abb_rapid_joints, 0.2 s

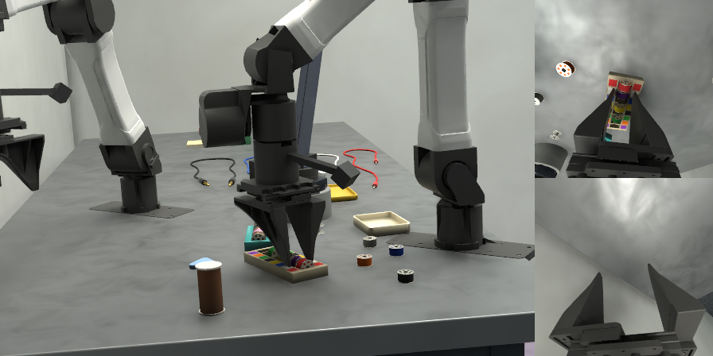R joints 12 24 75 81 90 11, 388 -220 921, 0 0 -100, -2 100 0, 75. L joints 41 1 126 53 89 -74, 272 171 827, 0 -1 -100, 91 -42 0, 30. Camera 1172 770 1137, -80 -57 -19, -57 82 -6
T_ROB_R: MoveAbsJ [12.2,24.3,74.9,80.6,89.8,11.0], vmax, fine, tool0;
T_ROB_R: g_MoveTo 75.0;
T_ROB_L: MoveAbsJ [40.8,0.5,125.9,53.2,89.5,-74.2], vmax, fine, tool0;
T_ROB_L: g_MoveTo 30.4;

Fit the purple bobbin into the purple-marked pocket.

T_ROB_L: MoveAbsJ [40.8,0.6,126.1,53.0,89.4,-74.2], vmax, fine, tool0;
